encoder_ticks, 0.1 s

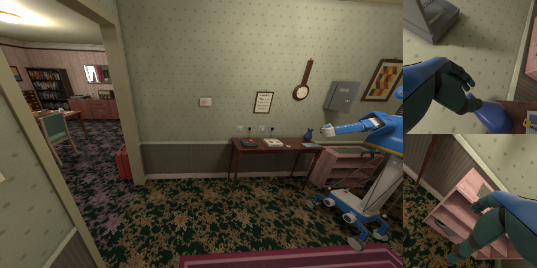R joints -57 12 -4 131 2 -38 11, 212 -303 -26, -1 -4 -100, 98 -19 0, 96, tips 15 -12 123, 21 106 124, 4 106 125. L joints 34 62 -52 123 18 -26 33, 557 76 218, 52 -24 -82, -48 72 -51, 30, tips 15 -24 124, 21 -69 125, 4 -69 125. Torso joints 674. Base. Camera -681 2005 838, 89 -22 -40, -22 -97 3
1399,2186,1998,3535,2066,1620,2174,96,15,-12,123,21,106,124,4,106,125,2434,2757,1459,3443,2254,1754,2429,30,15,-24,124,21,-69,125,4,-69,125,674,0,0,2048

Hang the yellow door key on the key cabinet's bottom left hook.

1399,2187,1998,3534,2067,1620,2174,96,15,-12,123,21,106,124,4,106,125,2578,2822,1306,3418,2403,1842,2341,30,15,-24,124,21,-69,125,4,-69,125,674,0,0,2048
